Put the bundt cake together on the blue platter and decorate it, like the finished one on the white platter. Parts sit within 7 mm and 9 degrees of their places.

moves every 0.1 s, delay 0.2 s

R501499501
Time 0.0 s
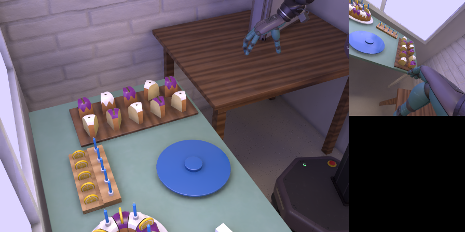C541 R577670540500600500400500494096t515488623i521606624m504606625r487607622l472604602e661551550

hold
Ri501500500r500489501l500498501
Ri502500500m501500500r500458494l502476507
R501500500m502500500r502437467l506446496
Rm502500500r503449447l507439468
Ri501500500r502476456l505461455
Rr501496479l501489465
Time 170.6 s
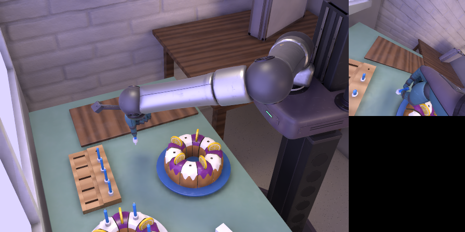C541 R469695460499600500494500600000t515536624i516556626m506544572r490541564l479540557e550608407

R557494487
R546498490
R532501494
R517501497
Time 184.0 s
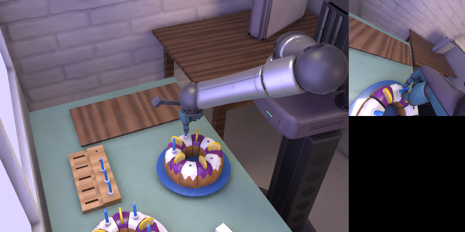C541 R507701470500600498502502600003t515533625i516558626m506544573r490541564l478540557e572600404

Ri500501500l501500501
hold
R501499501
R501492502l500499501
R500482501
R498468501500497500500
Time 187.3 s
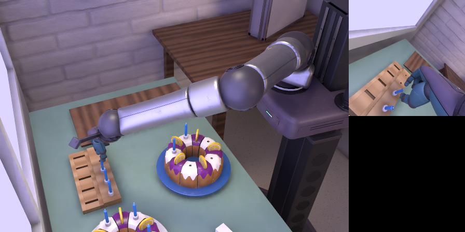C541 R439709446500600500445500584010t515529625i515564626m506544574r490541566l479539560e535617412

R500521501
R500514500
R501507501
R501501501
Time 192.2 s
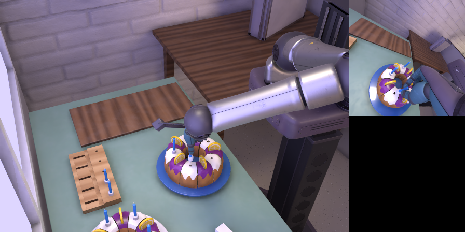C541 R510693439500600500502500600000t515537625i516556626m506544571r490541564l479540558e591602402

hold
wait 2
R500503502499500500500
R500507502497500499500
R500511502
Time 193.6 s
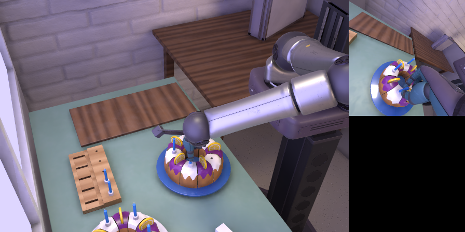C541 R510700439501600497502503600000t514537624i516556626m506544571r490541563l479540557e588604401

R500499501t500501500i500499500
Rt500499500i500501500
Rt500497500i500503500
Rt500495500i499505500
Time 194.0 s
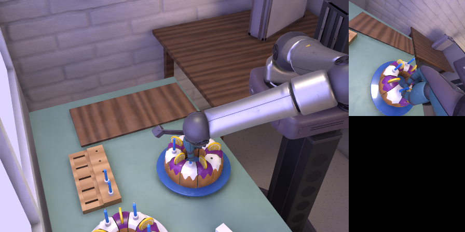C541 R510700439501600497502503600000t515536625i516557626m506544571r490541563l479540557e588604401

R501499501t500493500i499508500m500500501r500500501l500500501
Rt500495500i499506500m500500502r500500502
Rl500500502
Rm500500502r500500502
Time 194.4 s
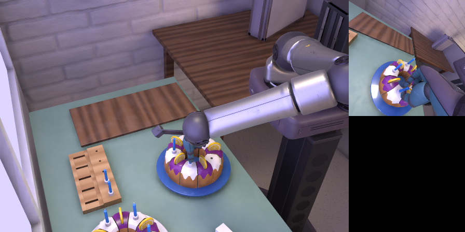C541 R510700439501600497502503600008t514530625i515562626m506544572r490541564l479540558e587604401

Rt501500500m500499501l500499501
R501498502
R501492502
R500484501
R499471501500498500500
R496463500500495500500
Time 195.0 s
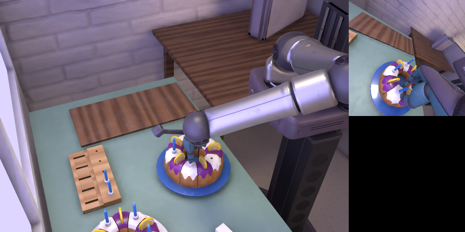C541 R510700439501600497502503600010t515529624i515564626m506543574r490540566l479539560e588604401

R483468497500490501500
R469481493501485501500
R453498490501484501500e475510494
R445510487501485500500
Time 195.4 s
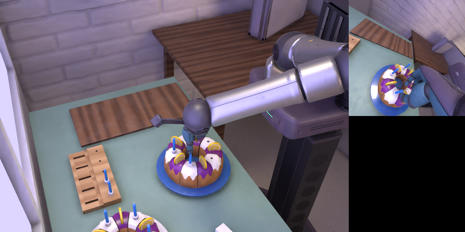C541 R508689438501600497497503600010t515529624i515564626m506543574r490540566l479539560e590598404

R442519487501486500500
R442522487500486501500
R442524487500486501500
R442524487500485501500
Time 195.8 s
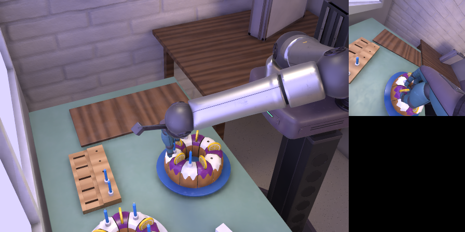C541 R491691434501600499479501598010t515529624i515564626m506543574r490540566l479539560e579602402

R442524487500485501500
R443524487500485501500
R444523487500486502500
R448522488500486501500e463527507
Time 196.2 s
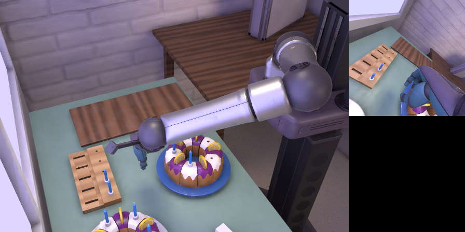C541 R471699429501600500462501593010t515529624i515564626m506543574r490540566l479539560e564610401

R458517490499489501500e470523507
R471512494499492501500
R485506497
R494502499
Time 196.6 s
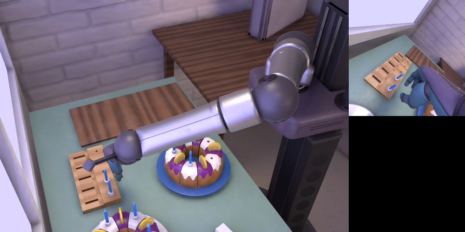C541 R453707424501600500448500586010t515529624i515564626m506543574r490540566l479539560e550619403

hold
hold
hold
hold
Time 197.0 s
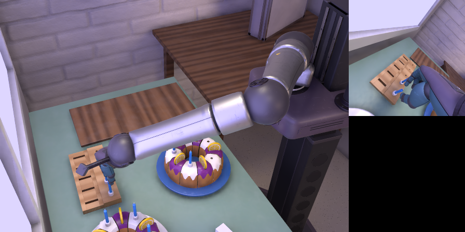C541 R449709423500600500445500584010t515529624i515564626m506543574r490540566l479539560e548621404

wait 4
R501507502
R501515502
R501521502
R500521501
R500515501
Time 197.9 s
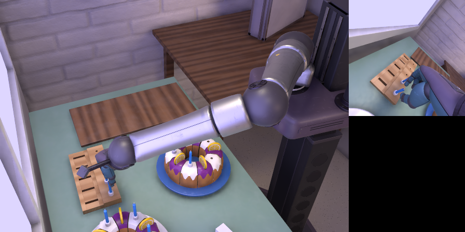C541 R449712423500600500445500584010t515529624i515564626m506543574r490540566l479539560e547622404

hold
hold
Rt500505500i501494500
hold
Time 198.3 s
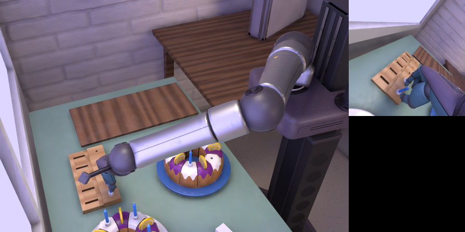C541 R449717423500600500445500584010t515529624i515564626m506543574r490540566l479539560e546626404

R501500501t500505500i501494500
Rt500505500i501494500
Rt500504500i501494500
Rt499505500i500494500
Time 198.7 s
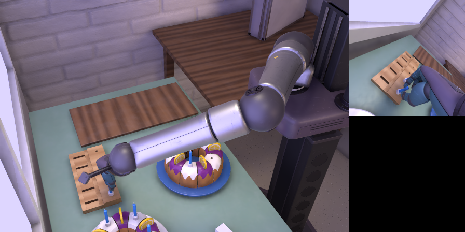C541 R449717423500600500445500584002t515534624i516558626m506543574r490540566l479539560e546626404

Rt500502499i500496499
Rm500500499r500500499l500501499
Rm500500498r500500498l500501498
hold
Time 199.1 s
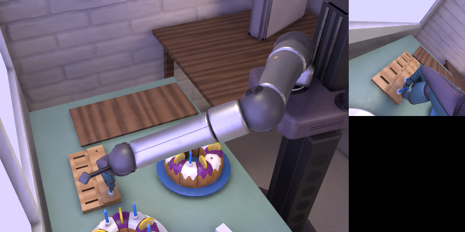C541 R449717423500600500445500584000t515535625i516555626m506543574r490540566l479539560e546626404

Rm500500498r500500498
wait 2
R501491501
R502481502
R507464503500503500500
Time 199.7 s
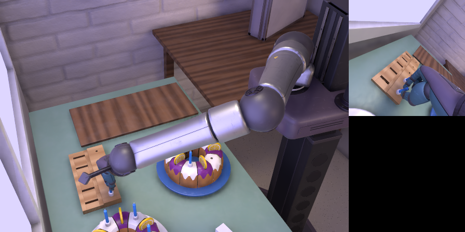C541 R449717423500600500445500584000t515535624i516555626m506543571r490540563l478540558e546626404

R515453505500506500500
R529450510500509500500
R543455514500510500500
R554462517500509500500e545467494
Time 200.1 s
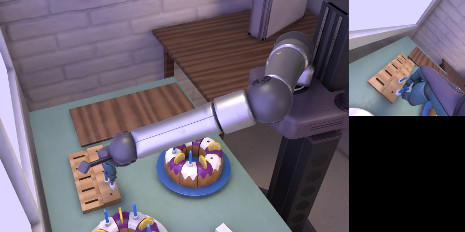C541 R452705424500600500449500586000t515535624i516555626m506543571r490540563l478540558e549619404

R559467518500509500500e549470495
R561471518500509499500e551472498
R562472519500509499500
R562473519500510499500
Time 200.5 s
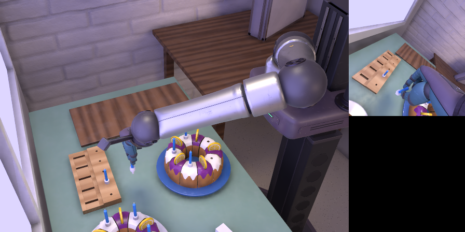C541 R469692429499600500458500591000t515535624i516555626m506543571r490540563l478540558e563607402

R562473519500510500500
R562473519501510500500
R562473520501510499500
R563475520500510499500
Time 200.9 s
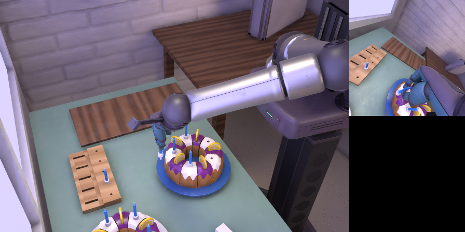C541 R490683435499600499469501595000t515535624i516555626m506543571r490540563l478540558e581598404

R563481520500511499500e553485517
R563495519500513500500
R559512518501515500500
R547532514501515499500
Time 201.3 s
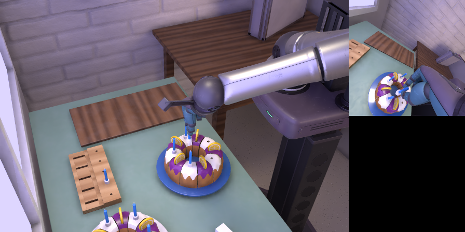C541 R511675442500600499480501598000t515535624i516555626m506543571r490540563l478540558e599590410

R532546510500514499500
R517545506500510499500
R507535504500507500500
R502520502
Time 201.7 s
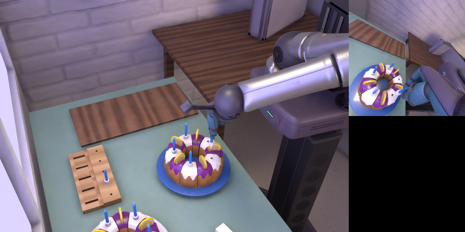C541 R526686446500600500497500600000t515535624i516555626m506543571r490540563l478540558e609593410

hold
R500502501
hold
hold
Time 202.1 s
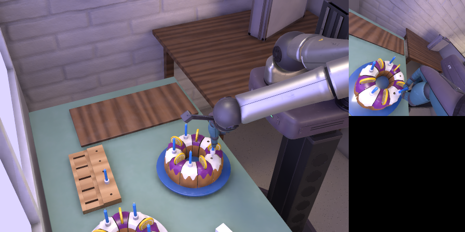C541 R527693447500600500502500600000t515535624i516555626m506543571r490540563l478540558e606598407

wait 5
R500504502502500500500
R500509502503500500500
R500512502503500500500
R500513501
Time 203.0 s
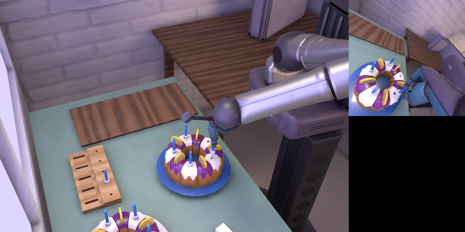C541 R527694447500600501501499600000t515535624i516555626m506543571r490540563l478540558e606598406

R500514501
R500514501
R501511501
hold
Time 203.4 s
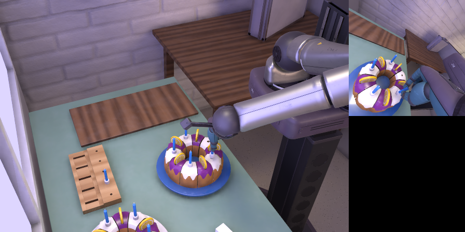C541 R527698447500600503501497600000t515535624i516555626m506543571r490540563l478540558e605602404

hold
hold
Ri500498499
R500499501t500501500i500499500
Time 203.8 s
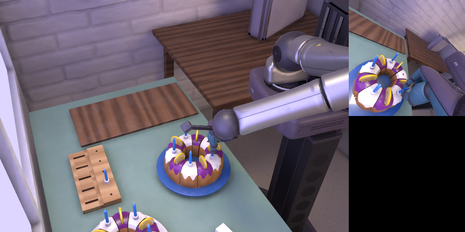C541 R527700447500600503501497600000t515535624i516555626m506543571r490540563l478540558e604603404

Rt500499500i500501500
Rt500496500i500503500
Rt500494500i499505500
Rt500492500i499510499m500500501r500500501l500500501
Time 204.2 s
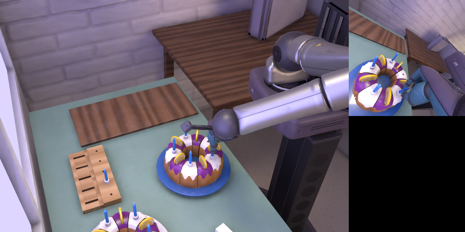C541 R527700447500600503501497600000t515534624i516556626m506543571r490540563l478540558e604603404

Rt500497500i499507499m500500502r500500502
Rm500500502
R500498501m500500502l501500501
R500491501t500501500r500500501
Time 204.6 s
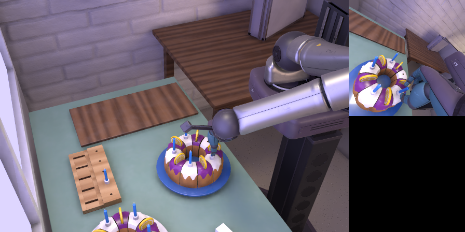C541 R527700447500600503501497600011t515528624i515564625m506543573r490540565l478540558e604603404

R499482501
R497468501500497500500e511485510
R491459501500494500500
R473466498499490500500
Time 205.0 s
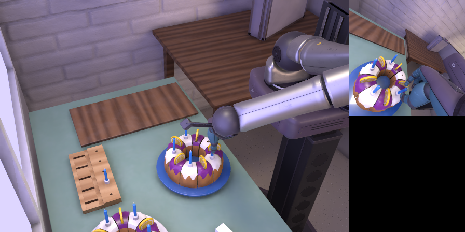C541 R527697447500600503501497600010t515529624i515564625m506543574r490540566l479540559e604602404

R454482495499487500500
R439501493499487500500
R434512492500487500500
R434517492500488500500
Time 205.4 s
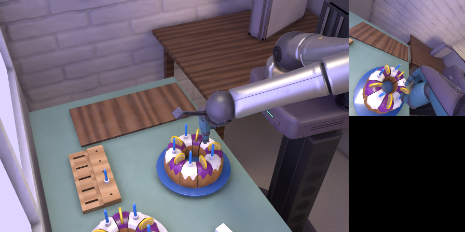C541 R517687445499600502489498599010t515529624i515564625m506543574r490540566l479540559e603596407

R435519492499488500500
R435520493499488500500
R435520493499488501500e448522495
R435520493499487501500e449523498
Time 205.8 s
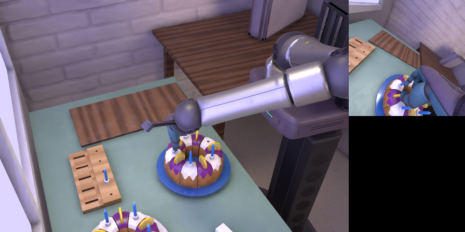C541 R494693442500600502475498597010t515529624i515564625m506543574r490540566l479540559e584601402

R436521492499487501500e449523502
R436521492498487500500e448522506
R436521492498488500500
R437519492499488500500
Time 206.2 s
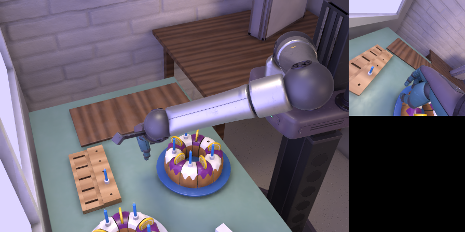C541 R472700439500600502461498592010t515529624i515564625m506543574r490540566l479540559e566608401

R440519493499488500500
R452515494499490501500
R466511496499493501500
R482505498
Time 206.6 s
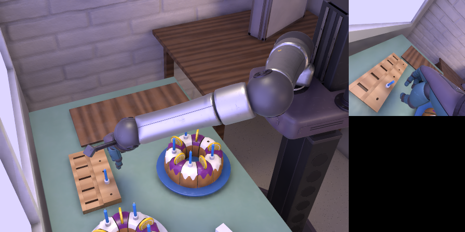C541 R451706436501600501449500586010t515529624i515564625m506543574r490540566l479540559e549616405

R492502500
R498500501
hold
hold
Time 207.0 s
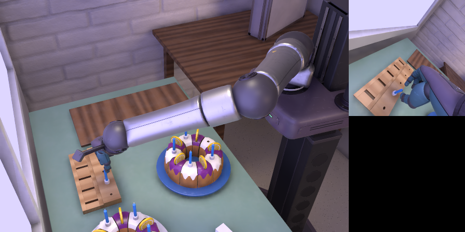C541 R444709435500600500445500584010t515529624i515564625m506543574r490540566l479540559e542619407

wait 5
R501507501
R501515501
R501522501
R501522501
R501515501
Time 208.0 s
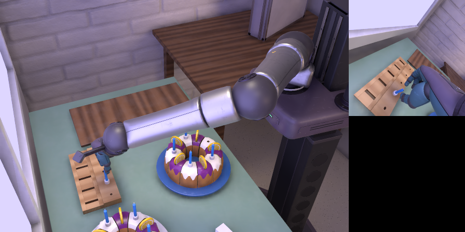C541 R444711435500600500445500584010t515529624i515564625m506543574r490540566l479540559e542621407

R501507501
hold
Rt500505500i500497500
hold
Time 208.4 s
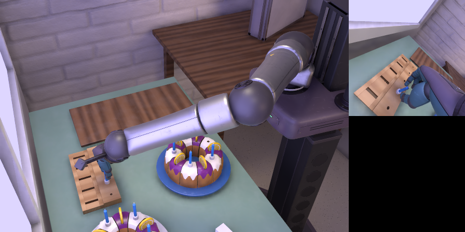C541 R444717435500600500445500584010t515529624i515564625m506543574r490540566l479540559e541624407

Rt500505500i500496500
Rt500505500i500496500
Rt500504500i500496500
R500500501t500505500i500496500
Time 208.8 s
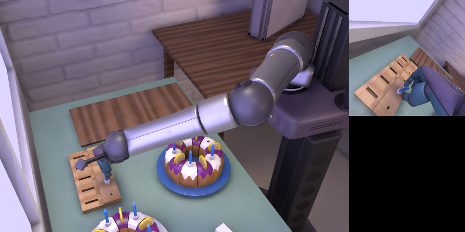C541 R444717435500600500445500584004t515534624i515562625m506543574r490540566l479540559e541625407

Rt500505500i500496500
Rt500501500i500499500
Rt500502499i500498499m500500499r500500499l500500499
Rm500500498r500500498
